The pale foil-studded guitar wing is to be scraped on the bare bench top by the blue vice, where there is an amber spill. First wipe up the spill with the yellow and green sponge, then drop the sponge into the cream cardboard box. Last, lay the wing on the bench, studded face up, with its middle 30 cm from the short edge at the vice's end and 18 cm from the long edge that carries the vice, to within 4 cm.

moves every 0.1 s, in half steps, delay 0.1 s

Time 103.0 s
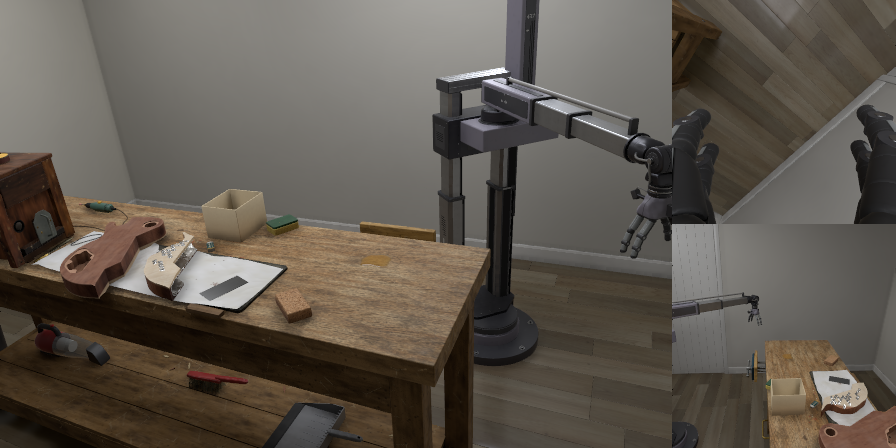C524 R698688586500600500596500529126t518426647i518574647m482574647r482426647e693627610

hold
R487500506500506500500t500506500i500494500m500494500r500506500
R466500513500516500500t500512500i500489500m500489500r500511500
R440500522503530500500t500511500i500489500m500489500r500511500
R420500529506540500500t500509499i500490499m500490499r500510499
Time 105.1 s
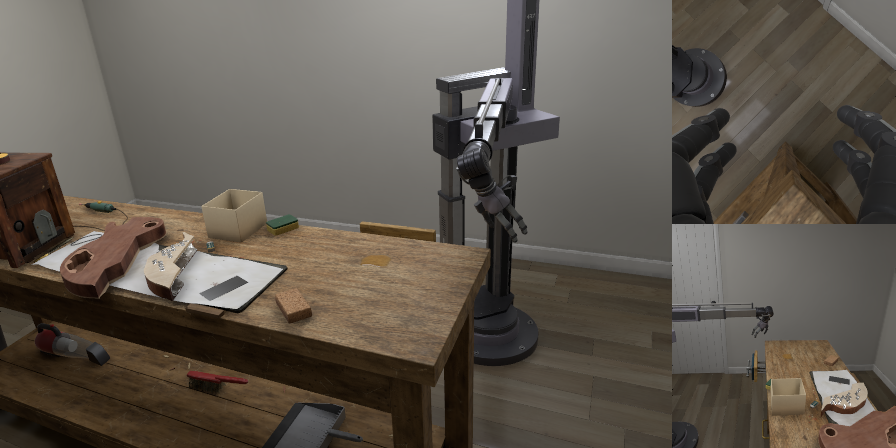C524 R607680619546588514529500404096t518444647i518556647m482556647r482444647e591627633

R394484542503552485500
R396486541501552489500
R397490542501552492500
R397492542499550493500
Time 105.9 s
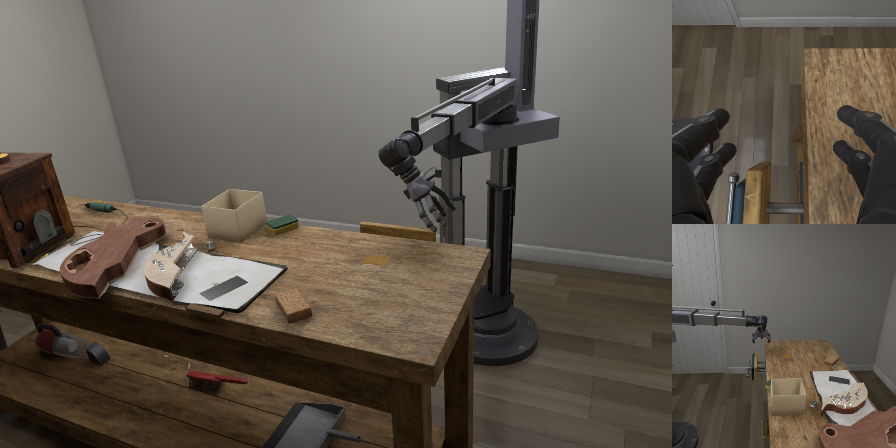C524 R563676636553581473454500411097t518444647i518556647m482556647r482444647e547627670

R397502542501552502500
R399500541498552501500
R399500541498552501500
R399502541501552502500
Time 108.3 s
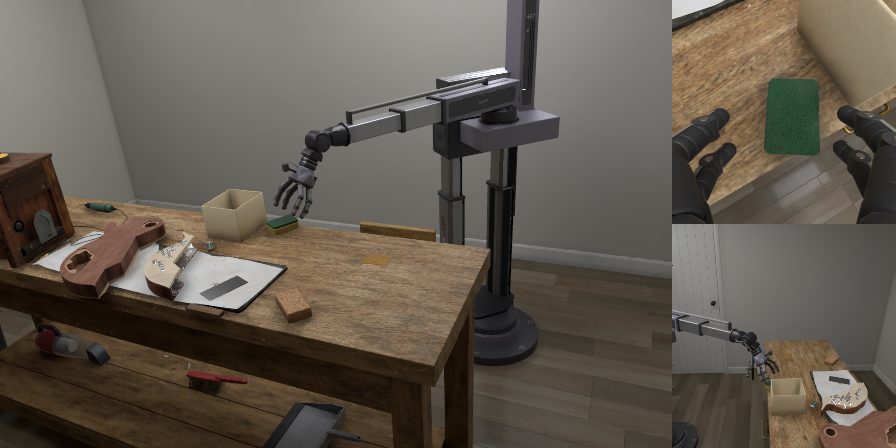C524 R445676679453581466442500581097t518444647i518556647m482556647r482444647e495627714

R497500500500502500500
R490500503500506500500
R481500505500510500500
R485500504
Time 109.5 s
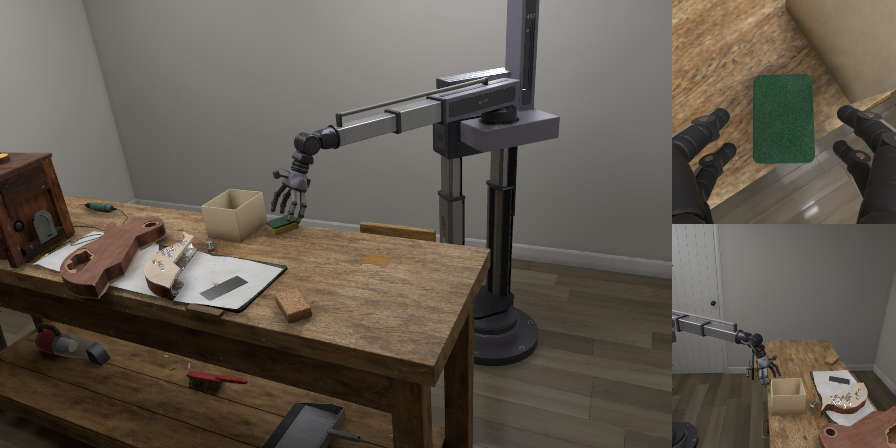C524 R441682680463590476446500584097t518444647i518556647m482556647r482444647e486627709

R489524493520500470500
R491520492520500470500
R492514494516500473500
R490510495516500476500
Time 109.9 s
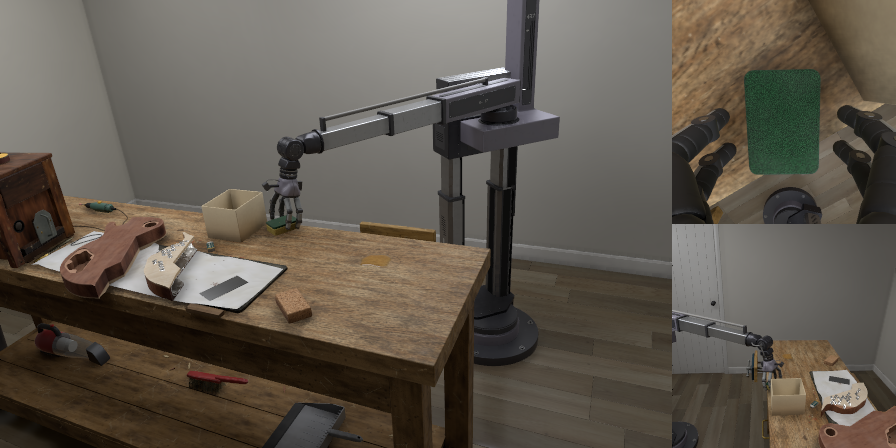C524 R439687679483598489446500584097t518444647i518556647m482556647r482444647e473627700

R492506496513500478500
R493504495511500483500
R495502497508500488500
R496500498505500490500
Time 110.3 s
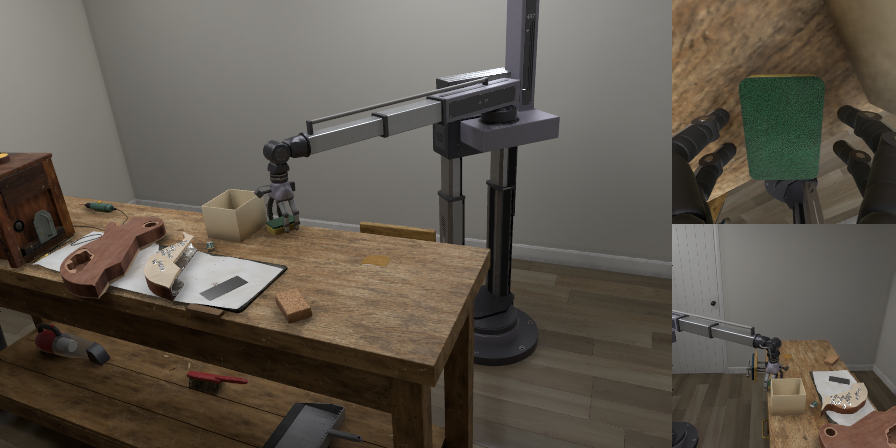C524 R438688678497600498446500584097t518444647i518556647m482556647r482444647e462627693

hold
R500500500
hold
hold
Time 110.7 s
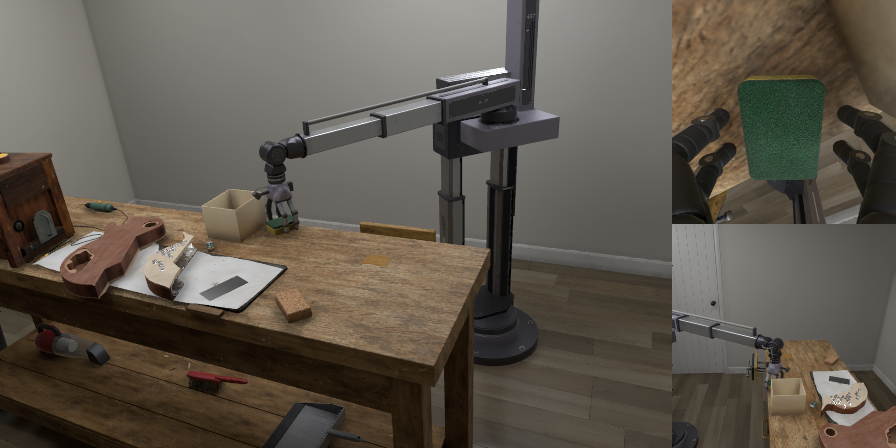C524 R438688678500600500446500584097t518444647i518556647m482556647r482444647e459627691

Rt500505500i500498500m500498500r500502500
Rt500511500i500492500m500492500r500508500
Rt500513500i500488500m500488500r500512500
Rt500508500i500488500m500488500r500512500
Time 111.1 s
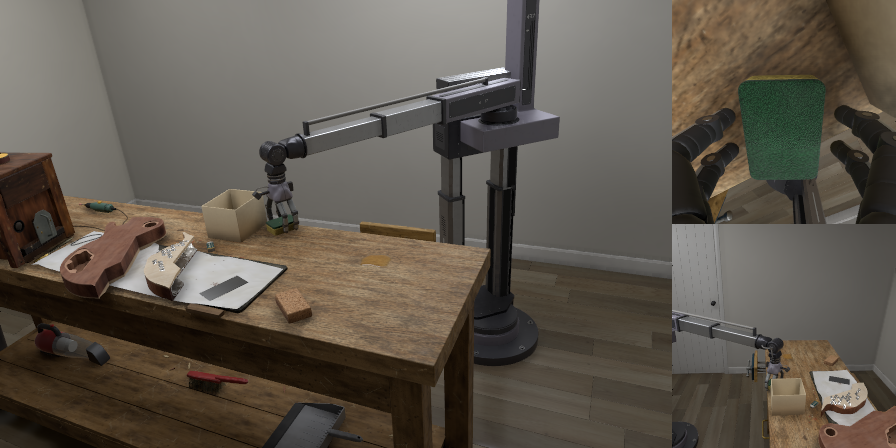C524 R438688678500600500446500584084t518451647i518551647m482551647r482449647e459627691

Rt500504500i500488500m500488500r500512500
Rt500502500i500495500m500495500r500505500
Rt500504500i500495500m500495500r500505500
Ri500496500m500496500r500504500
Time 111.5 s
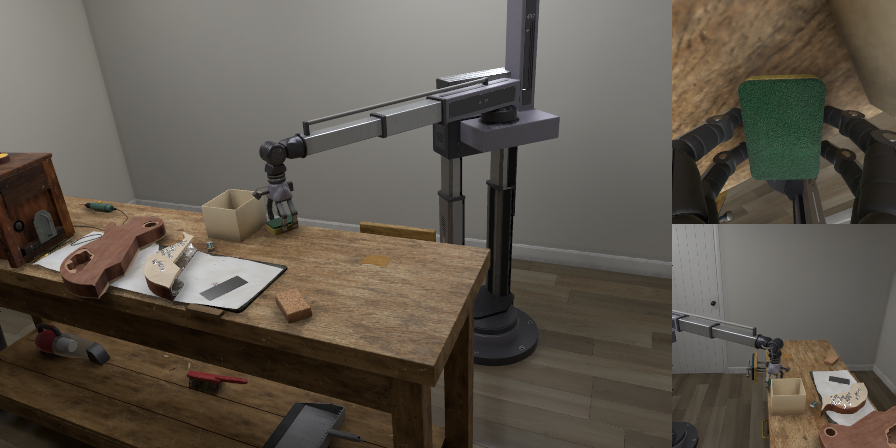C524 R438688678500600500446500584066t518458647i518540647m482540647r482460647e459627691

Rt500505500
Rt500502500
Rt500506499i500491499m500491499r500509499
Rt500510498i500485497m500485497r500515497
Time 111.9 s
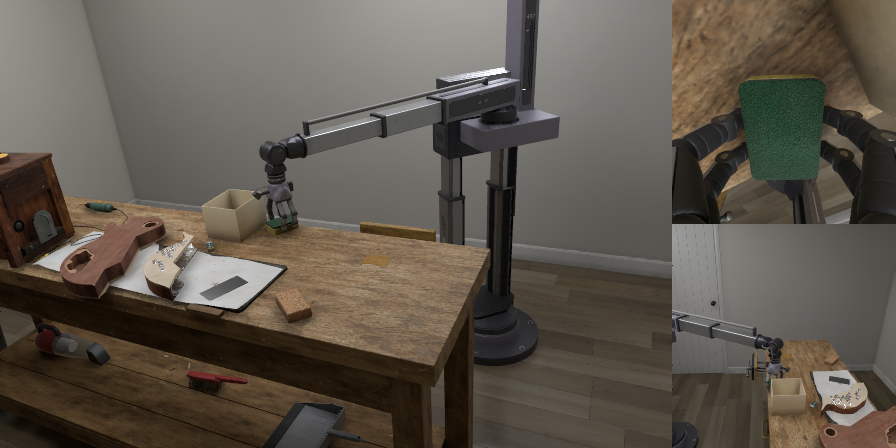C524 R438688678500600500446500584061t518461647i518538647m482538647r482462647e459627691

Rt500511498i500484497m500485497r500516497
Ri500488498m500488498r500512498
Rt500506500i500493500m500493500r500507500
Rt500504500i500495500m500495500r500505500
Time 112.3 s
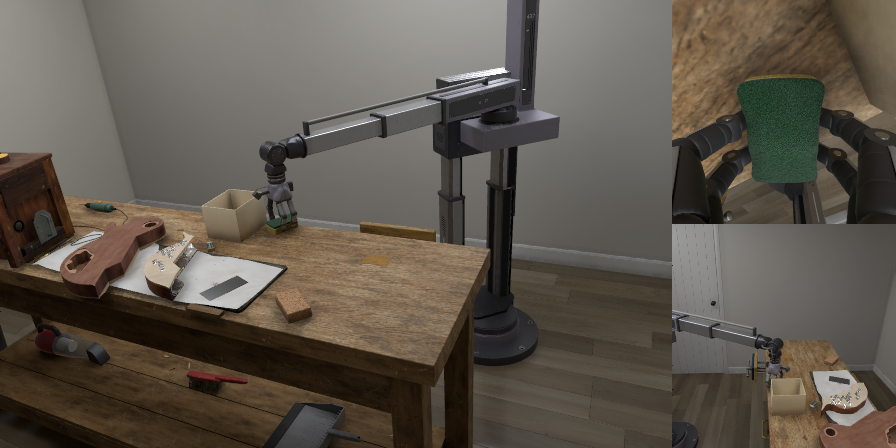C524 R438688678500600500446500584047t518467646i518530646m482530646r482470646e459627691

Rt500503500i500497500m500497500r500504500
Rt500502500i500497500m500497500r500503500
R500490500i500498500m500498500r500503500e500490497
R500478500t500502500r500502500e500478497
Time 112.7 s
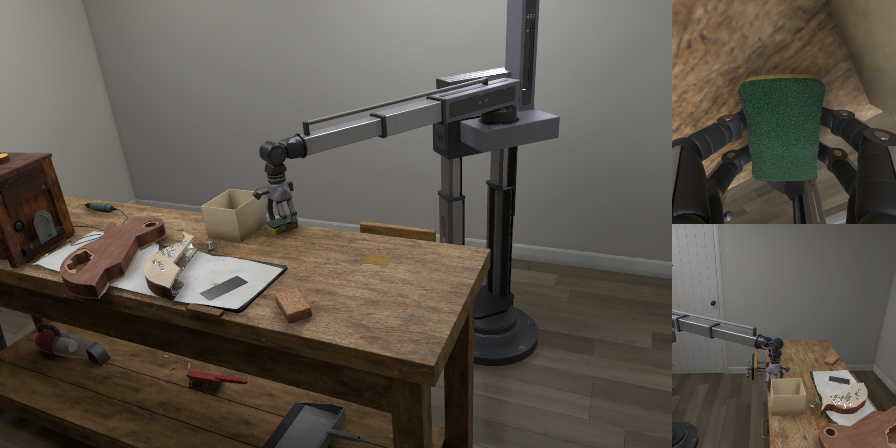C524 R438688678500600500446500584050t518466647i518532647m482532647r482468647e459627691

R500470500t500502500e500470497
R500476500i500497499m500497499e500476497
Rr500503499
hold
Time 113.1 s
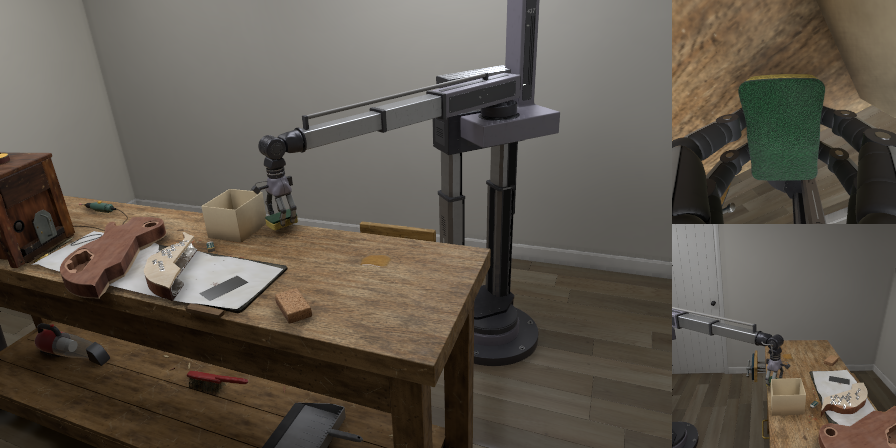C524 R438683678500600500446500584052t518465647i518534647m482533647r482466647e459622691

Rt500502500m500497500
hold
hold
R514500483500496500500
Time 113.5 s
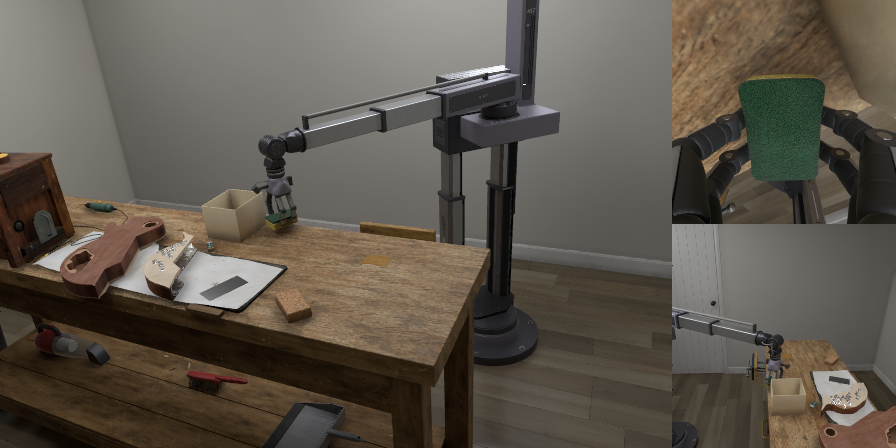C524 R438683678500600500446500584053t518465647i518534647m482534647r482466647e459622691

R531500466500492500500
R550500445500486500500
R561500433500484500500
R569500424500482500500
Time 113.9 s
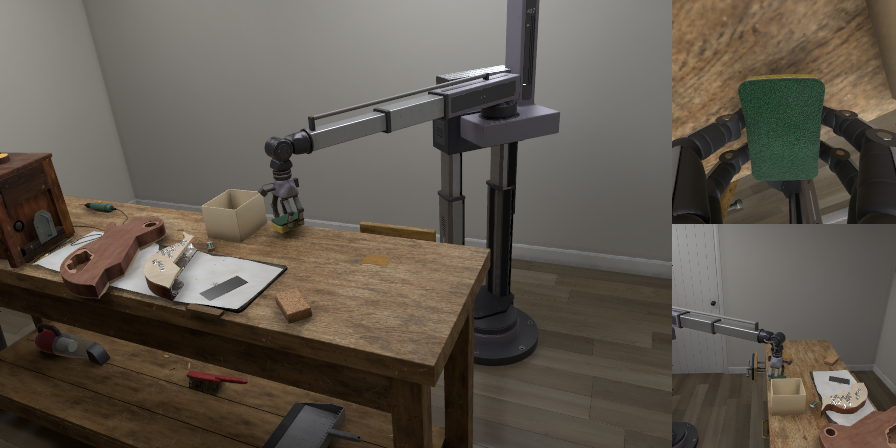C524 R445683669500600500440500580053t518465647i518534647m482534647r482466647e465622685

R572500418500480500500
R574500417500478500500
R572500418500478500500
R572500418500480500500
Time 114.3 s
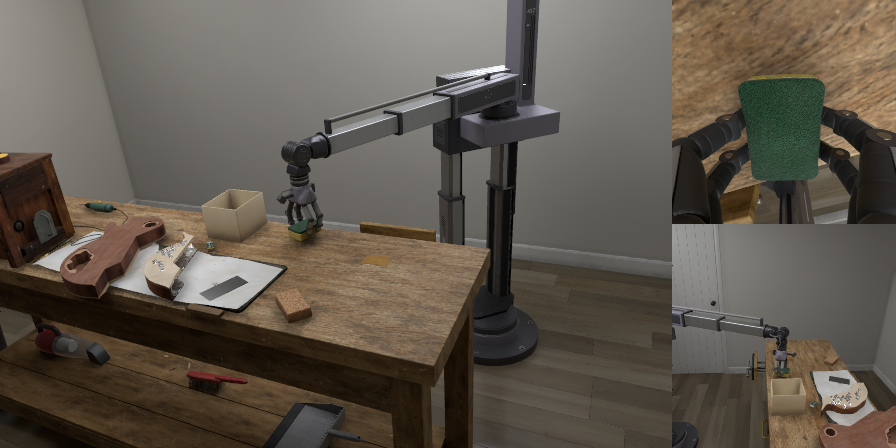C524 R461683653500600500429500570053t518465647i518534647m482534647r482466647e478622670

R571500419500480500500
R574500420499480498500
R574500420499480498500
R570500422500480500500
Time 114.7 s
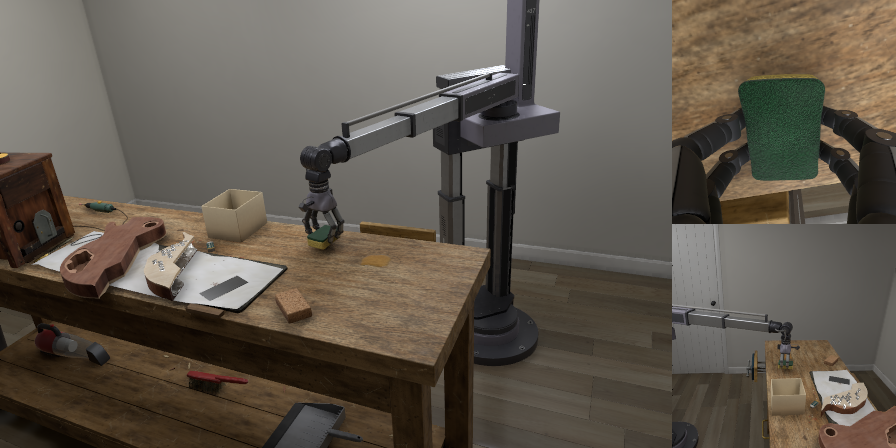C524 R476683635500600500419500559053t518465647i518534647m482534647r482466647e492622655

R564500427500482500500
R555500435499484498500
R546500448499488498500
R531500466500490500500
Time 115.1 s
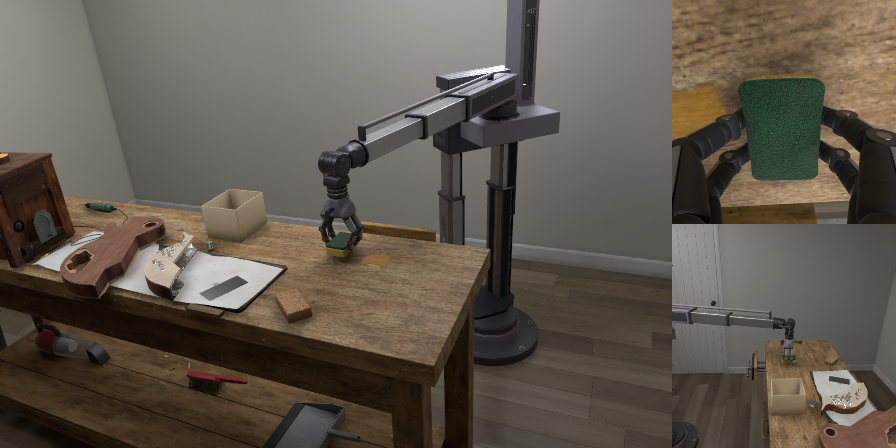C524 R489683621500600500412500548053t518465647i518534647m482534647r482466647e504622641

R523500475
R511500488500498500500
hold
hold
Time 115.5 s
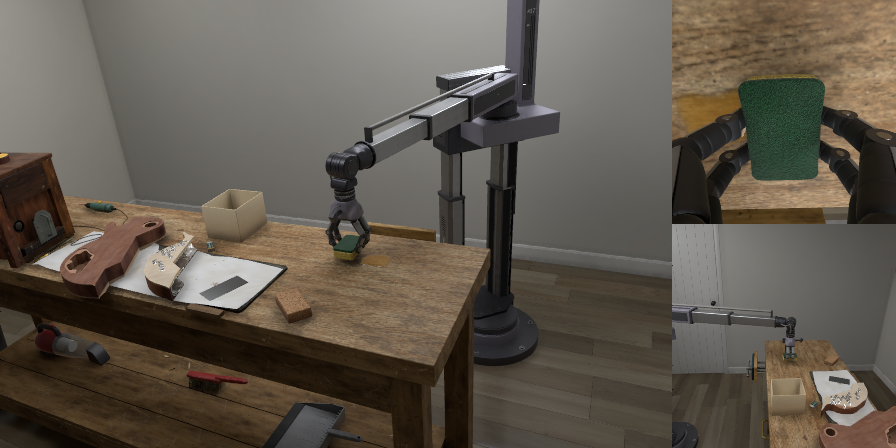C524 R493683616500600500411500545053t518465647i518534647m482534647r482466647e509622636

R500502500
R500510500e500510500
R500524500e500524500
R500532500e500532500
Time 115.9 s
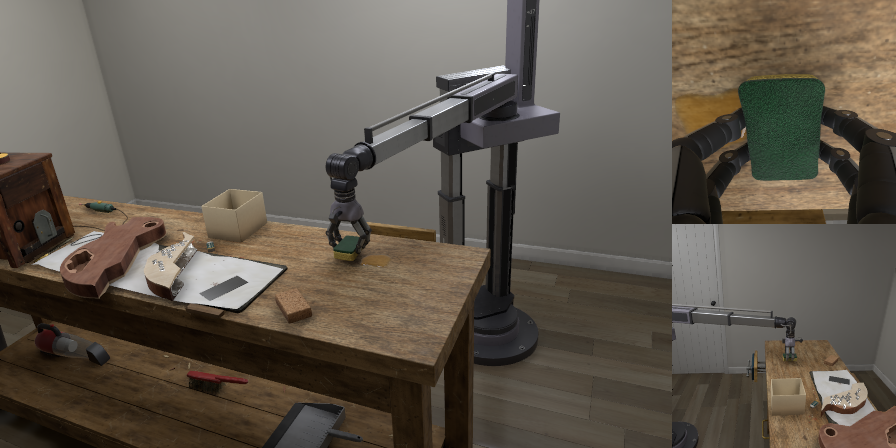C524 R493684617500600500411500545053t518465647i518534647m482534647r482466647e509622636

R499530498e500530500
hold
hold
Ri500497500
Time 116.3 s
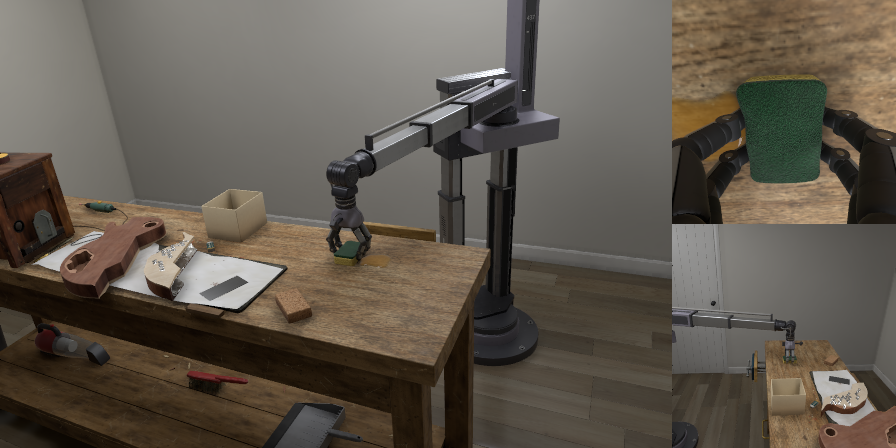C524 R493689616500600500411500545053t518465647i518534647m482534647r482466647e509628636

hold
hold
R518502490
R539502481
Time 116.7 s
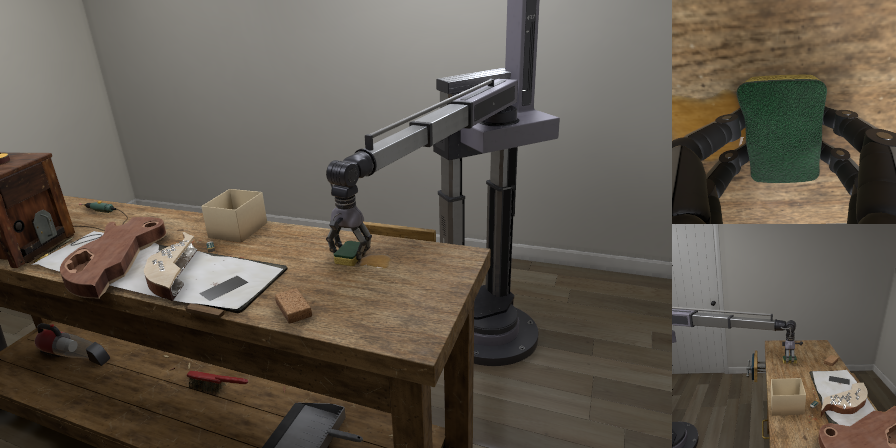C524 R493689616500600500411500545054t518465647i518534647m482534647r482466647e509627636

R555500472
R564500467
R564500467
R564502467
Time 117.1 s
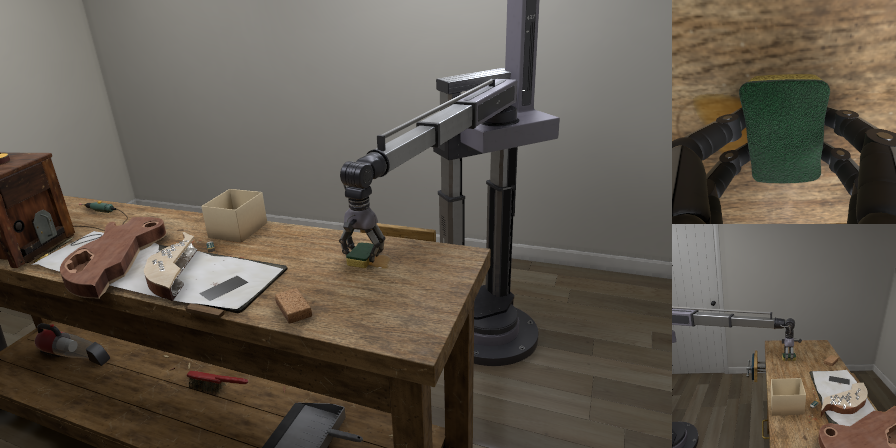C524 R504689611500600500411500545053t518466647i518535647m482535647r482467646e518627632

R564502467
R565500469
R564500477
R558500491
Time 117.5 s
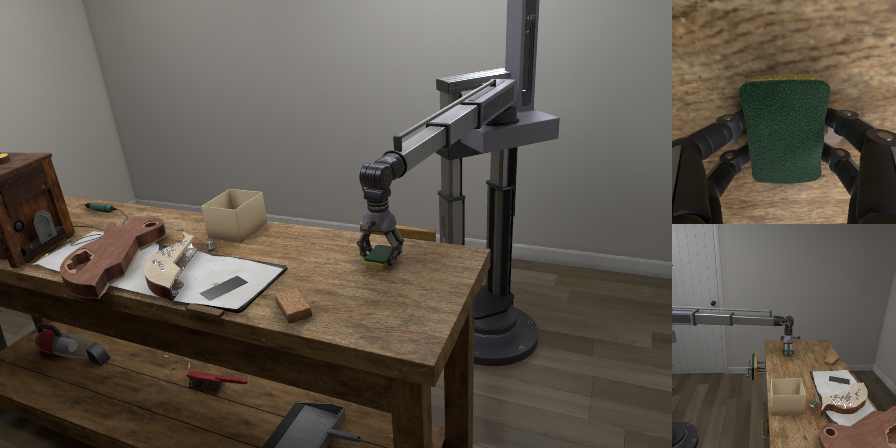C524 R517689605500600500411500545053t518466647i518535647m482535647r482467646e530628626

R523502512
R479502531
R451500538
R442500536
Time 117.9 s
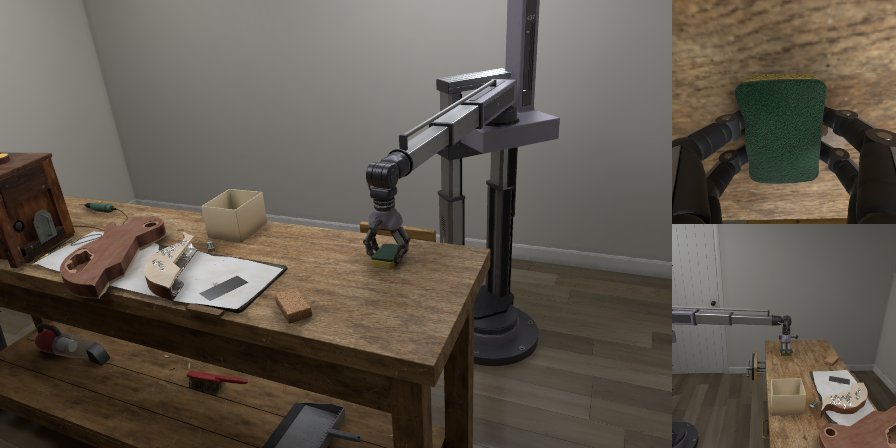C524 R519689608500600500411500545053t518465647i518534647m482534647r482466647e534628628

R436500533
R435502531
R436502530
R436500533
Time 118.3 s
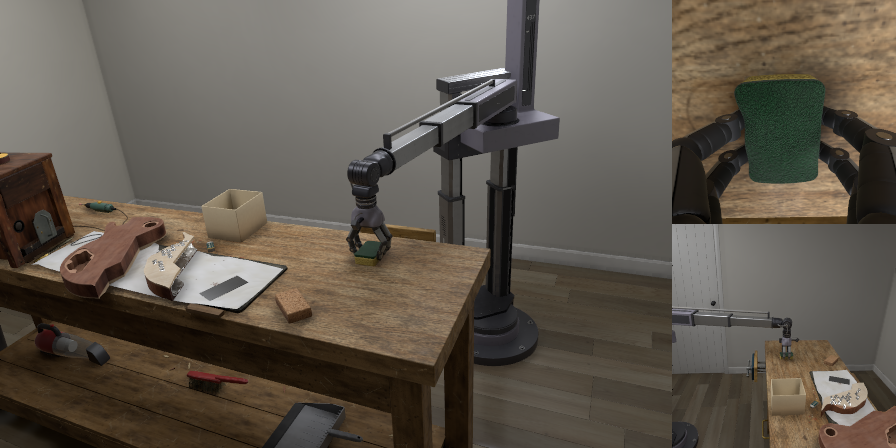C524 R506689615500600500411500545053t518465647i518534647m482534647r482466647e523628634

R438500532
R441500529
R451502523
R466502516
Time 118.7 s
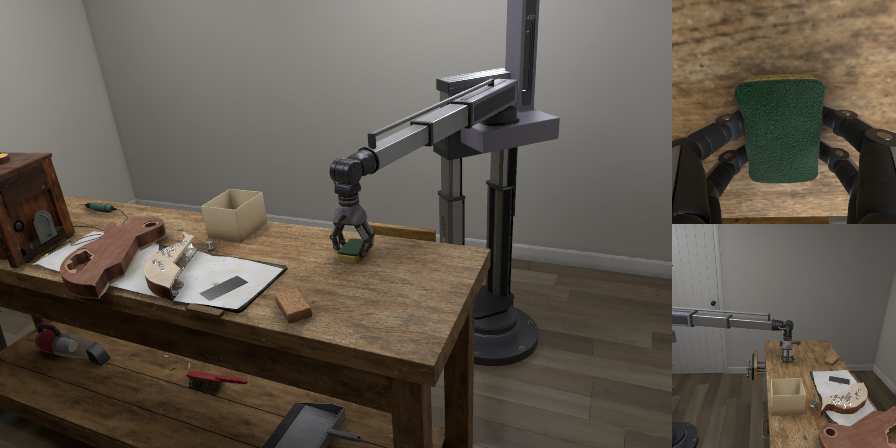C524 R494689621500600500411500545053t518465647i518534647m482534647r482466647e511627639

R482500510
R493500504
hold
hold
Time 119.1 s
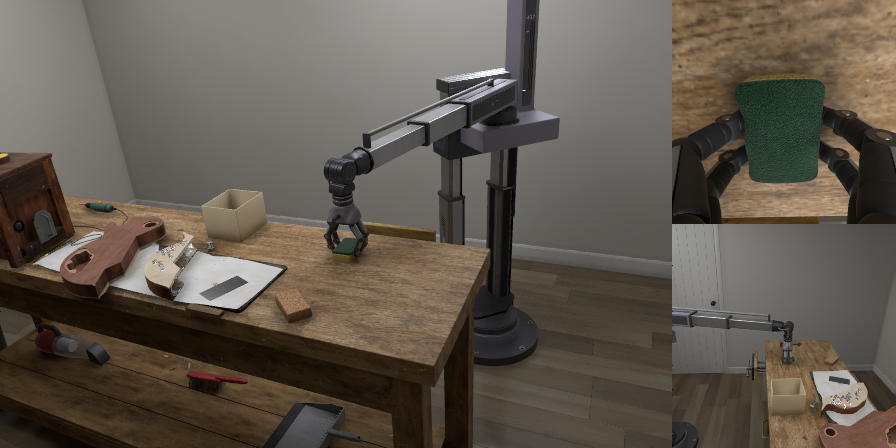C524 R491689622500600500411500545053t518465647i518534647m482533647r482466647e508627641

R498500501
R498492501e500490500
R497474500e500474500
R497460500e500460500
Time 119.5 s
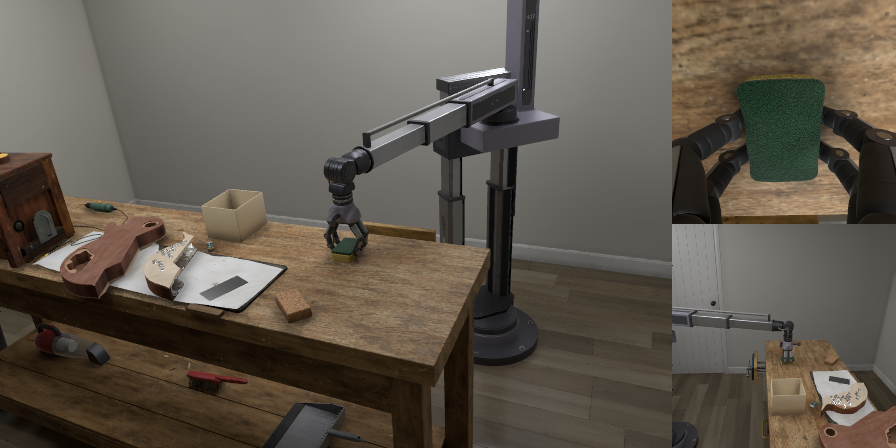C524 R491688622500600500411500545054t518465647i518534647m482534647r482466647e508627641

R500456500e500456500
R501464502e501466502
R502482499
hold
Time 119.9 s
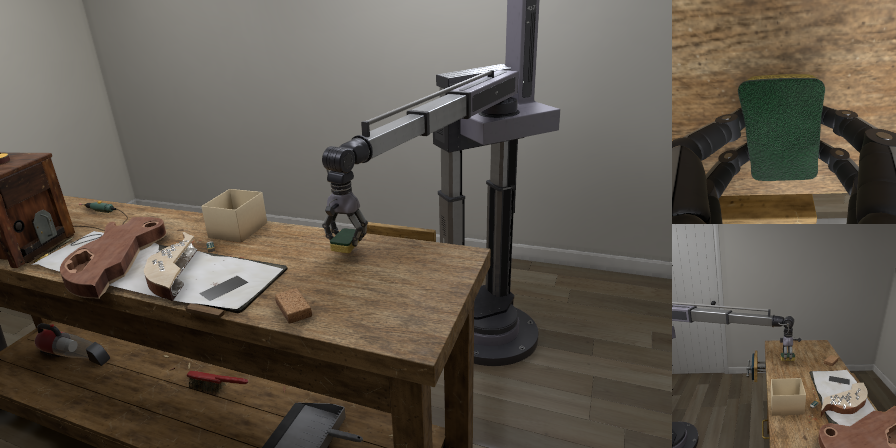C524 R491680622500600500411500545054t518465647i518534647m482534647r482466647e507619641

hold
hold
hold
R485500513493500504500
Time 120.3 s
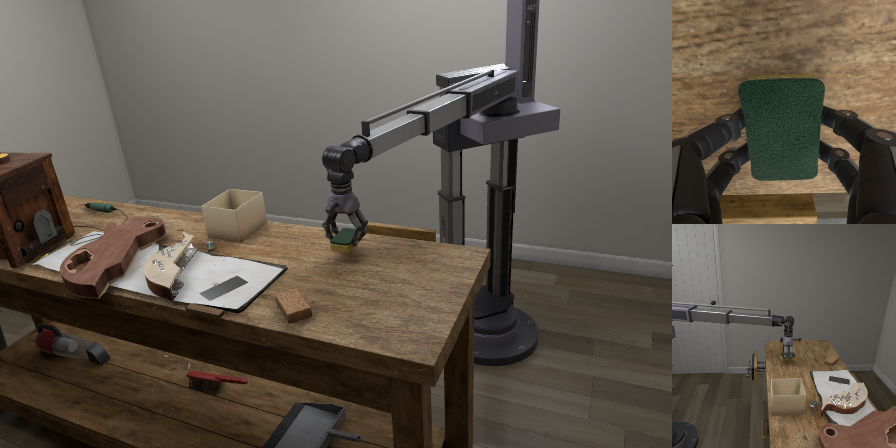C524 R491680622500600500411500545054t518465647i518534647m482534647r482466647e507618641

R467500526485500507500
R447496542478500511500
R432492552473500515500
R426486558469500516500
